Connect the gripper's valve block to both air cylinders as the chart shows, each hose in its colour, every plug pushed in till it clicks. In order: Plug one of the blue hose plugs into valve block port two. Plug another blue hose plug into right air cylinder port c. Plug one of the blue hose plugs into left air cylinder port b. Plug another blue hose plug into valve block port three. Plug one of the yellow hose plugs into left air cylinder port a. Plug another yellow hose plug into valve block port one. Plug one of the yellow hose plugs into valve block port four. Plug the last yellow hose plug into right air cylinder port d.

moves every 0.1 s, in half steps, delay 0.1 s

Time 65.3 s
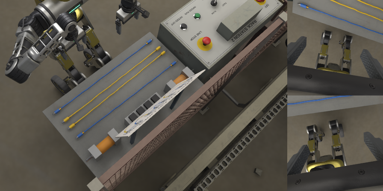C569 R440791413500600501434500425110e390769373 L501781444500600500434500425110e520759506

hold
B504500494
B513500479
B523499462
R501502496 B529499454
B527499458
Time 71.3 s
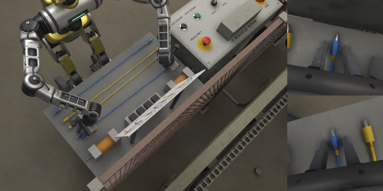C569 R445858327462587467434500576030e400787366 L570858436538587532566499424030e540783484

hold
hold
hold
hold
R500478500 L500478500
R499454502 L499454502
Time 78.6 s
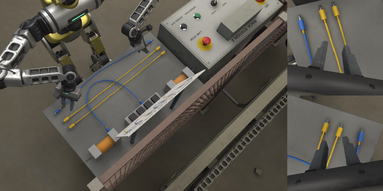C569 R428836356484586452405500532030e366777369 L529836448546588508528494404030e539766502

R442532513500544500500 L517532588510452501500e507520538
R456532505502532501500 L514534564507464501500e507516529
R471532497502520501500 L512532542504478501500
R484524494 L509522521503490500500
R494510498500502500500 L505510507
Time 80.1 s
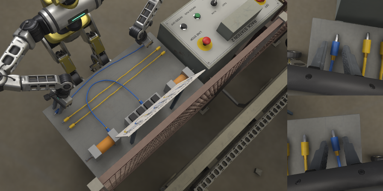C569 R412857358468586461422500563030e362785369 L534857470539587531561501421030e544778510

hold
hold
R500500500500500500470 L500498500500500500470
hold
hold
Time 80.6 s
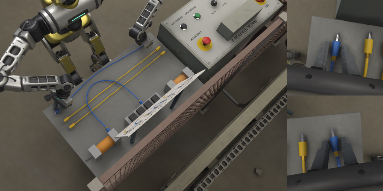C569 R412858358468586461422500563014e363786369 L534858470540587531562500421015e544780510

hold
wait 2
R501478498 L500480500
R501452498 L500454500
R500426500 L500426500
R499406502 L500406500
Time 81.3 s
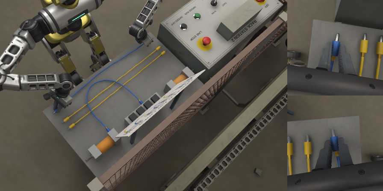C569 R413851358469587461422500563015e362785369 L534852470540587531561500421015e544778512

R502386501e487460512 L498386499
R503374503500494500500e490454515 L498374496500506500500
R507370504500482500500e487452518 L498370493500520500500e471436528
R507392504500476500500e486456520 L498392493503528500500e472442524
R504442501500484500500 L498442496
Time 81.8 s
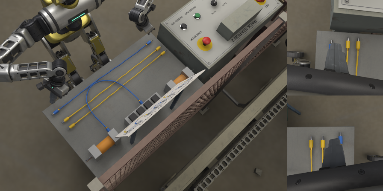C569 R414820359473587458417501556000e357775373 L533820469542587526554499416000e539765520

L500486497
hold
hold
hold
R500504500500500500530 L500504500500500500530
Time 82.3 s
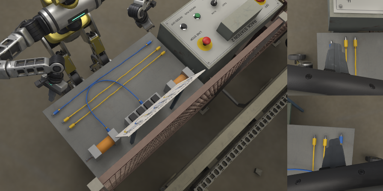C569 R414816359475587457414501552000e356772375 L533816469543586525550500413000e537762521

R498520499500506500500 L498520499500494500500
R497544500500514500500 L498542496500488500500
R496572499500520500500 L498570493500484500500
R496590499500524500500 L496590492500482500500
R493596496500524500500 L500596497500480500500e514528465
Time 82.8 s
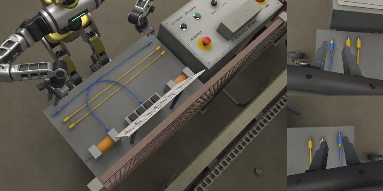C569 R413827359470587460421500561030e358774373 L533827468541586529557500418030e539764517

R491590492500520500500e516522487 L503590503497482500500e512530473
R489568491500514500500 L506568505497488500500e510526488
R491542492 L508544506
R494520495500502500500 L505522504500498500500
hold
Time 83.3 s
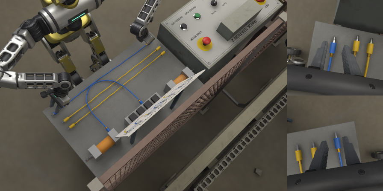C569 R411845357464587465430500571030e361780370 L534845469538587533566500425030e542771511

hold
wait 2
R500516500 L502516501
R500534500 L502534501
R501546498 L500546500499498502500
R500546500 L500546500
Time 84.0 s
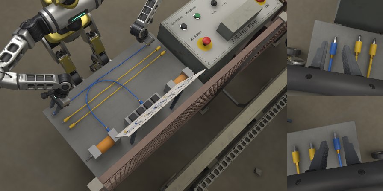C569 R411849357464586465430500571030e361781370 L534849469537587533567500425030e543773510

R500540500 L500540500
R500530500 L500530500
R502516501
L500504500
R500500500
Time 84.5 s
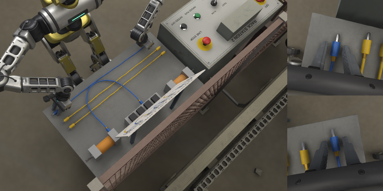C569 R411858357464586465430500571030e364785369 L534858469537587533567500426030e544777507

R500500500500500500470 L500500500500500500470
hold
hold
hold
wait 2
R500478500 L500478500
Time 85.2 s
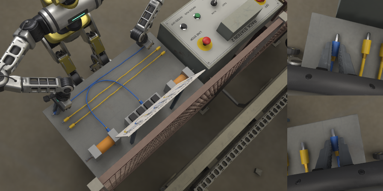C569 R411858357464586465430500571014e364785368 L534858469537587533567500426014e544777507

R500452500 L500452500
R498424499e482472511 L499424502
R498404499e481468513 L499404502
R502384501500498500500e481462516 L498384499501502498500
R502372504500494500500e486460517 L495372496503508500500
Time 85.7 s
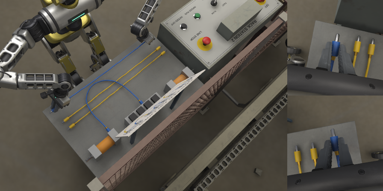C569 R411843357465587465430500571014e360780371 L534843469537587533567500426014e542771513

R505368504500480500500e484460518 L494370495502522501500
R512376505498464499500e482454524 L495376493500536500500e472446534
R524406512500452497500e483460523 L492404488501550498500
R539440522500444497500 L490438481501556498500
R569474533500442497500 L491476464502558501500
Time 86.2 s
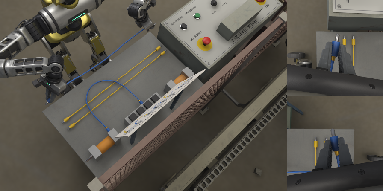C569 R414811359476587457415502552014e355769376 L532811467544587523546500411014e536759521

R600500540500444497500 L496502446500558500500
R621522540500448497500e577466487 L501524430500554500500
R629536533501454496500e591472485 L506536421500546500500
R631546525501460496500 L514544418499540502500
R633552516501462496500 L520552415499538502500
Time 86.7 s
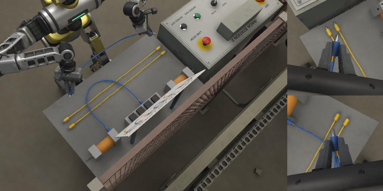C569 R440812368501587451400504505014e370761374 L532812452550587500498501400014e537760516

R631558509501464496500 L523558414499538502500
R628562506500464494500 L525562414498536499500
R628564504500466494500 L528564414498534499500
R626566502500466497500 L528564414497536500500
R626568499500462497500 L530566412499538502500
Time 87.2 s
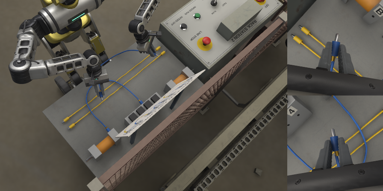C569 R474827371519587455404507472014e397765371 L538827429547587483465501406014e540767504

R622568496500458494500 L531568414499540502500e505534457
R607562491500458494500 L529560422497542500500
R586550489501462496500 L526548435498540499500
R560534488500470497500 L523534454498532499500
R537522484500480497500 L519522469500520500500
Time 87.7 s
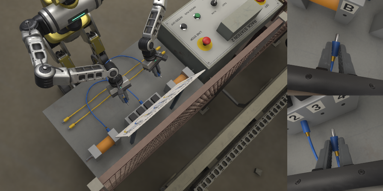C569 R504843370536587465420509440014e416777372 L545843408537587467433501426014e541776494

R518512489500490497500 L510510485499510502500
hold
hold
hold
R502506488 L514500496
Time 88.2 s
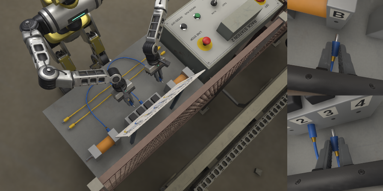C569 R509845368541586469427510433014e418781372 L547846404533587463426500433014e542778492

R505508478 L526500494
R510506479 L525500489
R513500485 L516500487
R513500488 L513500485
R513500485 L514500483
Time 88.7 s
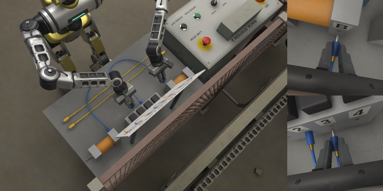C569 R510847364540586468426510433014e419782372 L552846402533587464426500433014e542779491

R516500482 L514500483
R517502480 L518500481
R519502477 L522500477
R518502479 L521500478
R518502479 L520500480
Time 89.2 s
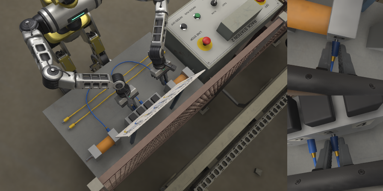C569 R513846361540587469426510433014e422784374 L555846399532588465426500432014e541780488

hold
hold
R504502493 L505500494
R497502500 L500500500
R496502502 L499500502
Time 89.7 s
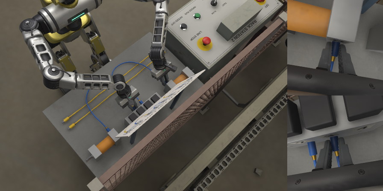C569 R514847361540586469427510433014e422784374 L556846398533588464426500432014e541780487

hold
hold
R497500500499500502516 L499500502500500500516
hold
hold
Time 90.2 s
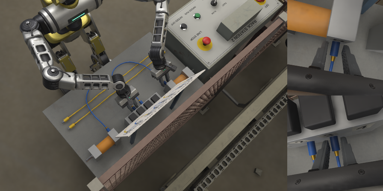C569 R514847361540586468427510433030e421784373 L555846399533587464426500433030e541780488

R500500500
R499498502 L500498500
R493486505 L495484506
R484470510500502500500 L488470514500498500500
R468460510502514501500 L486460525500486500500
R453460502502526501500 L486460535500474500500e496466515
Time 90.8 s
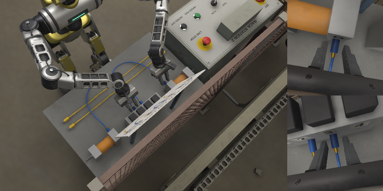C569 R512844362540586468426509433030e419781373 L554843400533587464427500432030e541779490

R437466494500540503500 L489466543500460500500
R422474484500550503500 L494474553501448498500
R412480478500556503500 L496482560501444498500
R400486473500558506500 L497486563500444500500
R392492469500556506500e455478494 L499492570500442500500
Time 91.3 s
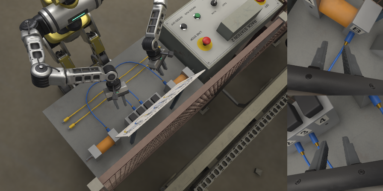C569 R494835359524587456407508465030e411773371 L552835412545587479457500410030e540771493

R388496465500556506500e448482493 L499496572500442500500
R385500463502558504500e447490492 L499502572500444500500
R385506463502558504500 L502506572500444500500
R386512464500556506500 L503512571502444501500
R392516464500556506500 L504518569502444501500e502502510
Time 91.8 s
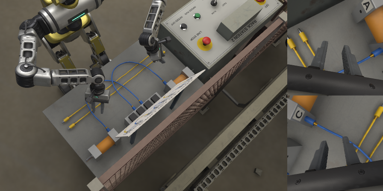C569 R465834350496587452401505516030e397770369 L551834432550587504509499400030e540770498

R401522466500556506500 L505522565501442498500
R409526468500556503500 L506524558501444498500
R425530474500550503500 L507528548500450500500
R441530476500542503500 L506530539500458500500
R460530482500528503500 L510530529500472500500
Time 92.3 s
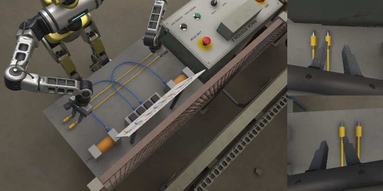C569 R439840342470587461421501562030e386774367 L553840448542587528556500417030e542772501

R475528486500514503500 L510528519500484500500
R488518492 L505518510
L502506504
hold
hold
